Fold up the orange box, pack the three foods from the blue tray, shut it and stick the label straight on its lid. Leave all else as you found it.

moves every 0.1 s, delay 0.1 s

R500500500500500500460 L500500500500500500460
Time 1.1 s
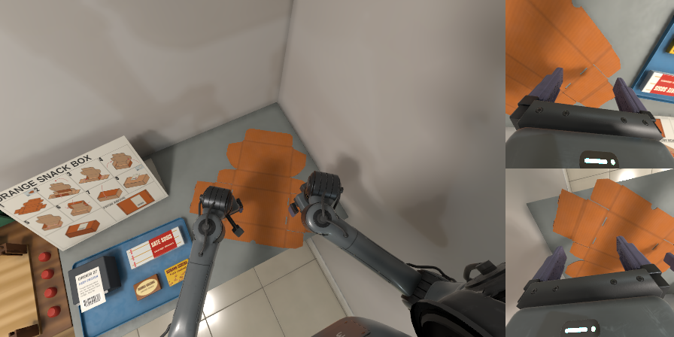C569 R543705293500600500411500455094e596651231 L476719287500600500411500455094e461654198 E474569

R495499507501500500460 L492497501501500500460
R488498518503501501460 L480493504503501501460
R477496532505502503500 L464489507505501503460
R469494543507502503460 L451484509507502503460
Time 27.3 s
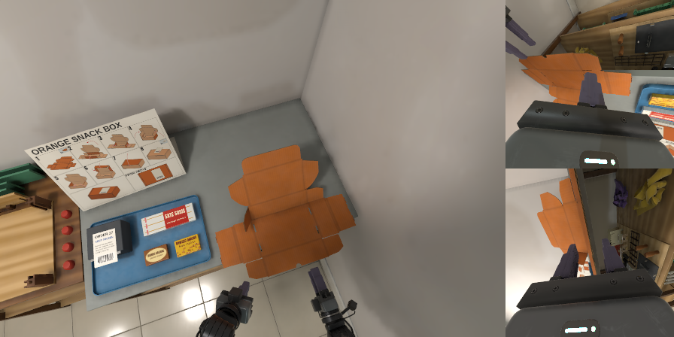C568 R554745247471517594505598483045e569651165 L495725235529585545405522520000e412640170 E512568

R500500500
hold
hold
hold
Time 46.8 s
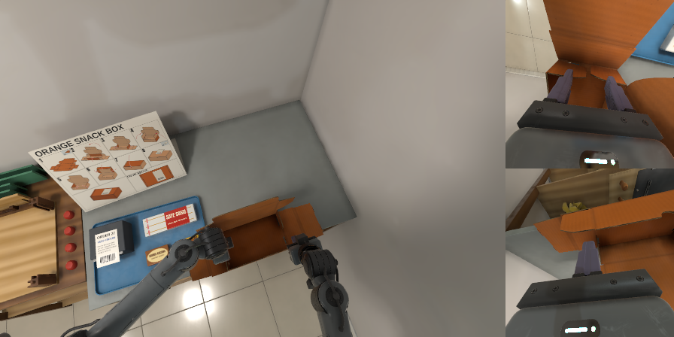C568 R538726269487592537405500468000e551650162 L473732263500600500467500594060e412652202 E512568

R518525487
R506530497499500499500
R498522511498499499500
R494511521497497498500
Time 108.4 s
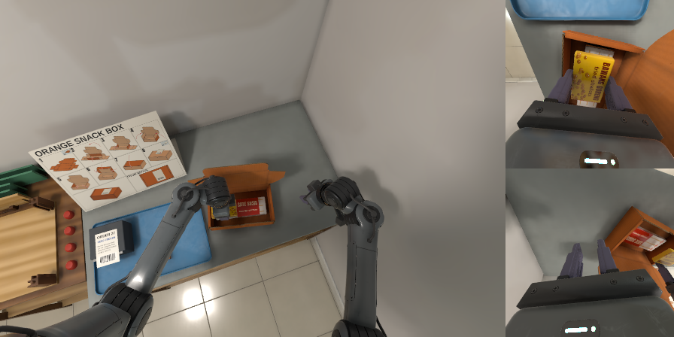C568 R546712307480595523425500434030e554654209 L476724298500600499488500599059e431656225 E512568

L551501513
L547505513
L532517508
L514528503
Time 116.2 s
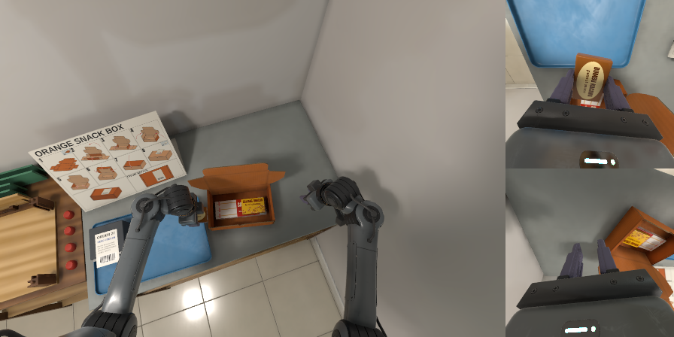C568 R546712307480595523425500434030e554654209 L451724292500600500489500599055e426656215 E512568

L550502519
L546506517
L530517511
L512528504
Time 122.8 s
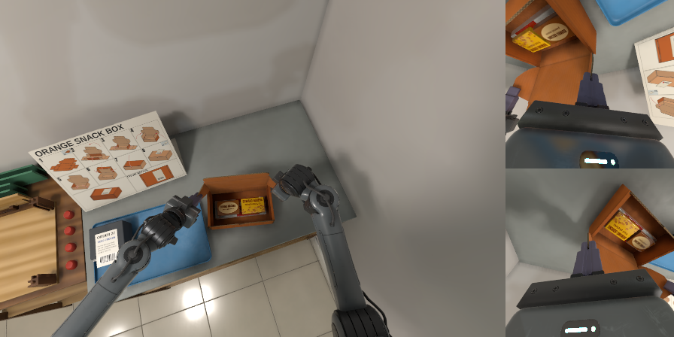C568 R521709312488597523433509427002e554652217 L453710304526571566411492544002e397644193 E512568

R491501493500529505500 L510500497500477496500
R490501494500528505500 L510500498500476496500
R490501496500528504500 L510500500500476496500
R490501497500528504500 L510500500500477496500
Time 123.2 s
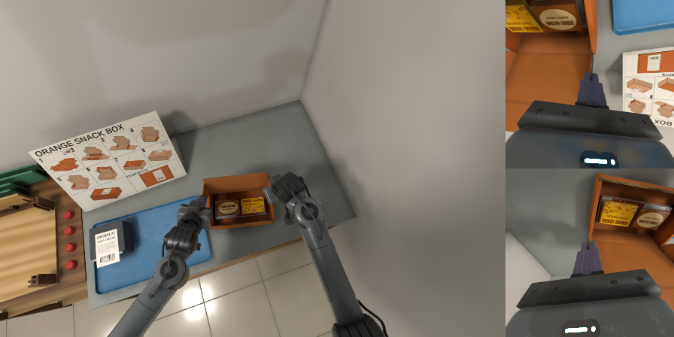C568 R517709309494596526407504463002e555654212 L457710303504569572400497508002e416648186 E512568

R489501498501528505500 L510500500501477496500
R492505495507522505500 L508504496507482497500
R498512488518510504500 L505511489518491499500
R500519481526502504500 L502517482526497502500
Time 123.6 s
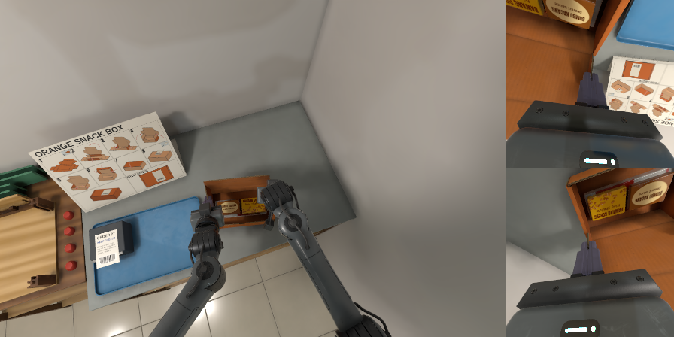C568 R513711308498594535400498499002e557654210 L461712302485563576402502479002e437650185 E512568

R501522479529500503500 L501520480528499503500
R502520484525500502500 L501518486525500503500
R502515490519499502500 L501513491519500502500
R501510494512499501500 L500508495512500501500
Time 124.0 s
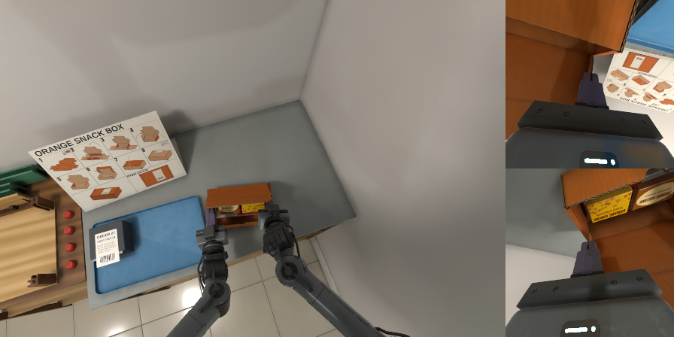C568 R514719300494573569400494498002e574653201 L462720295482528594402506480002e438650184 E512568

R501505497505500500500
hold
hold
R499501501501500500500
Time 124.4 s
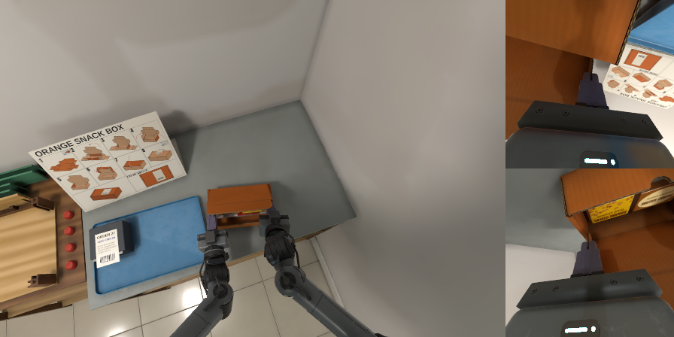C568 R514721299493567574400493497002e575653198 L462721294482521596402507481002e441650187 E512568

hold
L500500500
R500500500501500500516
hold
hold
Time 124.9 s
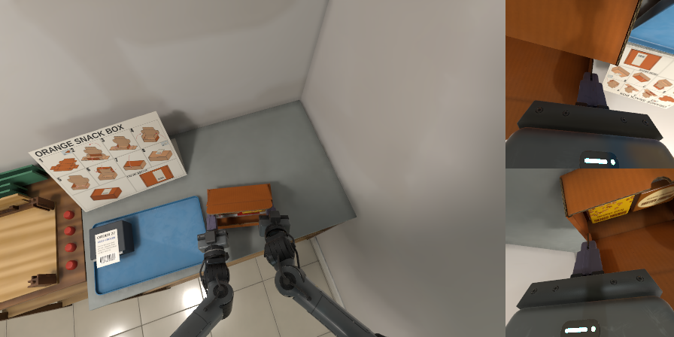C568 R514721299493567574400493497002e575653198 L462721294482521596402507480002e441651187 E512568

hold
hold
hold
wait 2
R500495496500499499500
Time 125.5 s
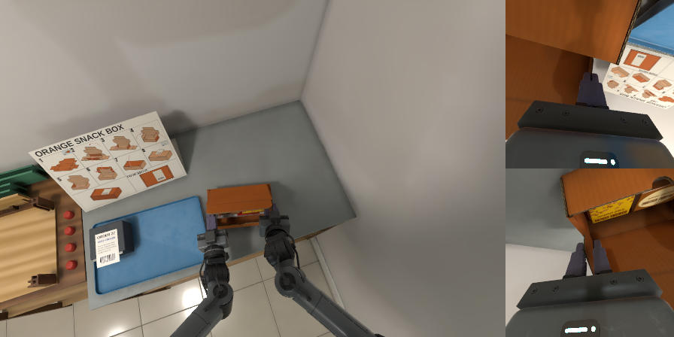C568 R514721299493567574400493497018e575653198 L462721294482522596402507480002e441650187 E512568

R502487488500496496500
R504480482499491492509
R503476480497486487500
R501475482495482484518
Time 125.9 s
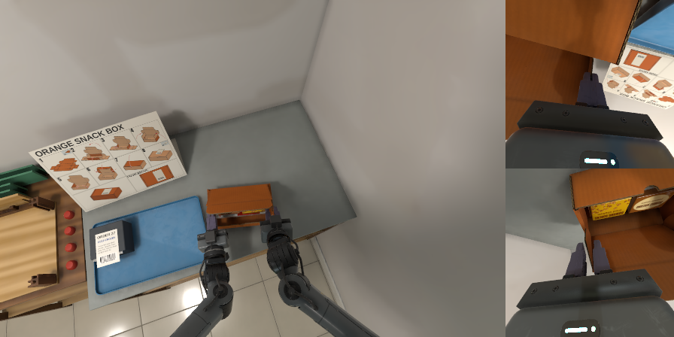C568 R515714293492568573401502487018e580652196 L462721294482522596402507480002e441650187 E512568

R499475484495481483500
R500476485495481482514
R499476485495481482500
R497476487495481483508
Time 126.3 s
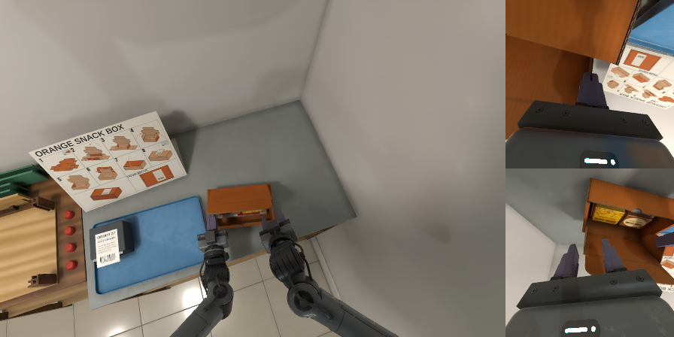C568 R515703286491576565413526458044e590648199 L462721294482522596402507480002e441650187 E512568

R494478490495481483500
R487481497496480483500
R478483506497479484500
R468485515497479485500
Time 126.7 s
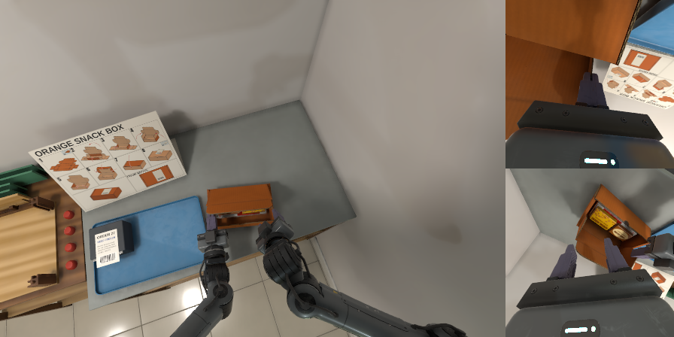C568 R511693283493582557439542433052e593645209 L462721294482522596402507480002e441650187 E512568

R460488522498479485500
R455490525499478486503
R455490526499478486500
R456492524498479486500
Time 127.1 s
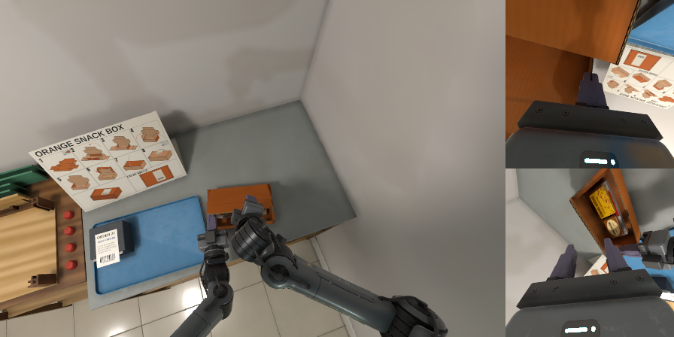C568 R493688292494584553476550417052e579647221 L462721294482522596402507480002e441650187 E512568

R457494524498479487500
R468504514499484490500
R485517499500492495500
R499525489
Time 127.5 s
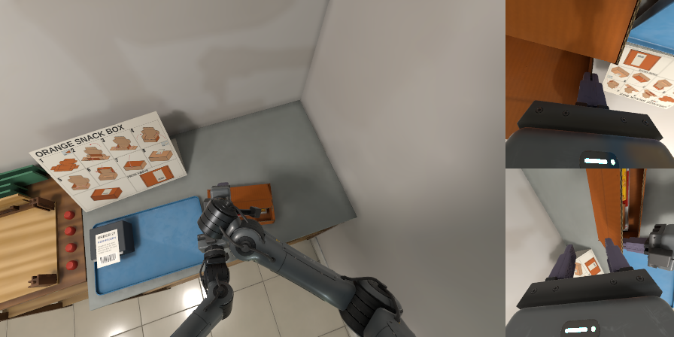C568 R477688300495586550508550414055e559647229 L462721294482522596402507480002e441650187 E512568

R503527484
R502525486
R501524491
R501517495
